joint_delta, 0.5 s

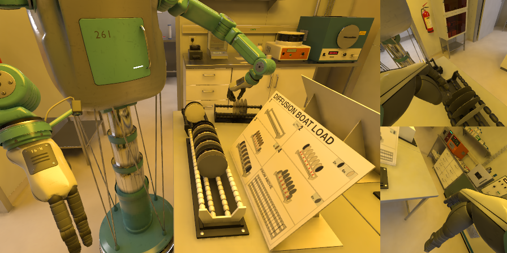R joints 85 56 -113 106 36 -48 79, 487 -274 212, 0 0 -100, 100 0 0, 96, tips 15 -12 123, 21 106 124, 4 106 125. L joints 20 68 -45 81 81 -101 -119, 204 522 142, -24 41 -88, 72 68 12, 6, tips 16 -36 124, 21 -57 126, 4 -58 126. Torso joints 519. Base. Camera 787 -267 517, -66 56 -50, 64 77 1

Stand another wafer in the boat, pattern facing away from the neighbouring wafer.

L494493496486493512492499t500500500i500500500m500500500 B500500500
